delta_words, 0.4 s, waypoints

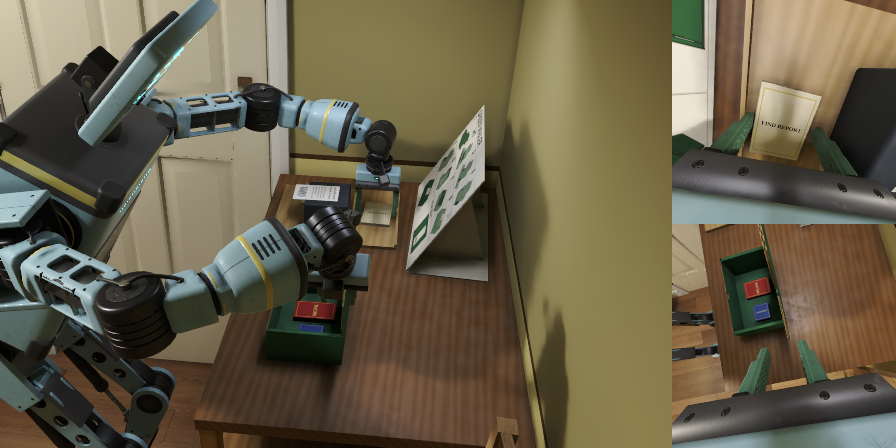R 19 810 1058, 5 89 45, 99 0 -11, 39. L 125 1013 1695, -1 100 0, -99 -1 14, 82. Base. Camera 1041, 1 53 85, 100 -2 0

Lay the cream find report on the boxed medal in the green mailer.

R right 0 L down 4 close 15
